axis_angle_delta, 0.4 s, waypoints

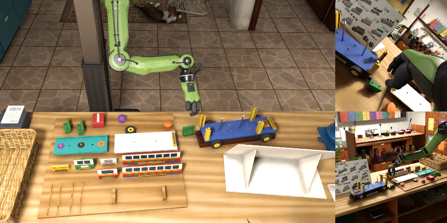R 395 -503 151, -2 -10 -99, 23 -97 10, 23, tips 15 28 124, 24 66 126, 7 66 125, -10 40 66. Base. Camera 208 -1506 1172, 5 70 -72, 100 -3 4

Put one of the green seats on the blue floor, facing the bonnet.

position: 0.2 0.2 -11.3; rotation: 0.97 -0.10 0.23 6.2; thumb: 0.0 0.0 0.0; index: 0.0 0.0 0.0; middle: 0.0 0.0 0.0; ring: 0.1 0.0 -0.1
base: 0.0 0.0 0.0
